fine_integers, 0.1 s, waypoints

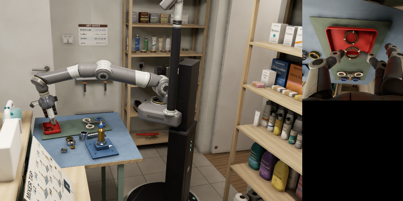R 676 332 74, -13 -17 -98, 75 -66 2, 47, tips 0 -37 176, 30 100 174, 0 33 178, -30 100 174. Base. Camera -563 1661 834, 37 -87 -33, -91 -40 5
67577,33188,7358,27613,12379,-2836,4667,0,-3681,17573,3034,10033,17355,0,3315,17767,-3034,9995,17357,0,0,0

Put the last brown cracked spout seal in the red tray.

67626,33101,4649,27564,12581,-2804,3169,0,-3251,17495,3034,10106,17309,0,2680,17621,-3034,10003,17350,-21,7,-6
